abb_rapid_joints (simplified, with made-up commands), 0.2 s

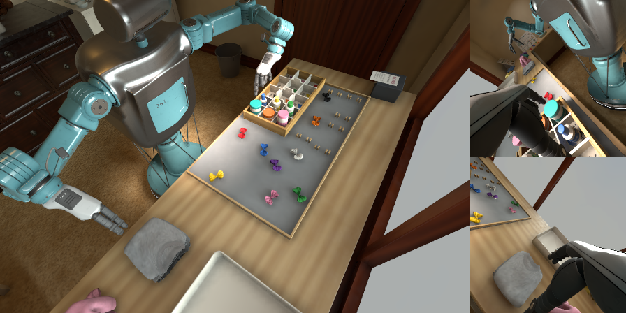R joints 12 64 47 122 81 -101 5, 417 -458 212, 0 0 -100, 99 17 0, 96, tips 15 -12 123, 21 106 124, 4 106 125. L joints 97 81 -76 113 122 -76 -61, 431 308 136, 0 0 -100, 0 100 0, 72, tips 15 12 123, 15 -106 124, 6 -44 75. Torso joints 157. Base. Camera 850 -415 763, -39 45 -81, 81 58 -7
T_ROB_R: MoveAbsJ [12.1,64.2,47.0,121.9,81.0,-101.5,5.5], v10, fine, tool0;
T_ROB_R: g_MoveTo 96.0;
T_ROB_R: Set_thumb [15.0,-12.0,123.1];
T_ROB_R: Set_index [21.2,105.6,124.2];
T_ROB_R: Set_middle [4.1,106.3,125.3];
T_ROB_L: MoveAbsJ [96.6,80.7,-76.0,112.6,122.0,-75.6,-60.8], v10, fine, tool0;
T_ROB_L: g_MoveTo 71.8;
T_ROB_L: Set_thumb [15.4,12.0,122.7];
T_ROB_L: Set_index [15.3,-106.0,123.5];
T_ROB_L: Set_middle [6.2,-43.6,74.7];
Set_torso [157.0];
Set_base [0.0,0.0,0.0];

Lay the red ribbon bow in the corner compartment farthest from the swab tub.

T_ROB_L: MoveAbsJ [97.5,80.1,-75.4,114.5,119.6,-72.3,-52.1], v40, fine, tool0;
T_ROB_L: g_MoveTo 52.8;
T_ROB_L: Set_thumb [15.4,-3.0,124.7];
T_ROB_L: Set_index [15.3,-91.0,125.5];
T_ROB_L: Set_middle [5.9,-43.5,74.8];
Set_base [0.1,0.3,0.0];
